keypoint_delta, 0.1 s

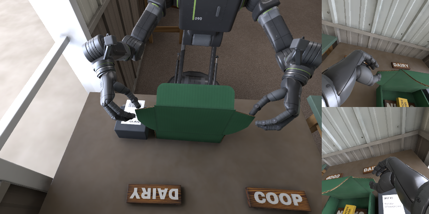R -106 444 292, 73 61 -31, -39 -1 -92, 24, tips 15 28 124, 21 66 125, 4 67 125, -13 67 121, -27 69 110. L 259 445 256, -77 62 -17, -21 0 98, 20, tips 16 -30 124, 21 -64 125, 4 -66 125, -13 -64 121, -28 -66 109. Base. Camera 649, -4 83 56, 100 5 0

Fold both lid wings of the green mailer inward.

R515508500498499494502499504t500503500i500498500m500495500r500496500l500496500 L485507503503501491499501509t501490497i500506498m500504499r500500500l500501500 B500500500
